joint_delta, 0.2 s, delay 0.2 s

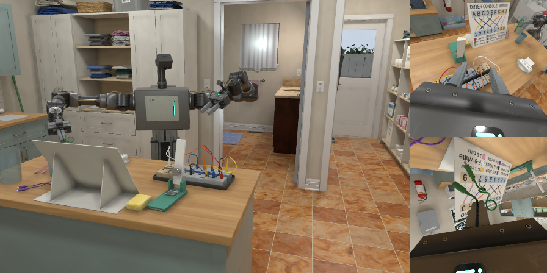R joints 116 76 -119 97 -20 9 -87, 646 -466 212, 81 41 -42, -45 89 2, 3. L joints 108 51 -81 85 -56 28 83, 649 246 342, 42 -74 -53, -87 -49 0, 51. Torso joints 724. Base. Camera 2263 120 631, -97 7 -25, 7 100 0

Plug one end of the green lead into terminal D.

R355476589209761993489501 L500500501502500498502500 B500500500
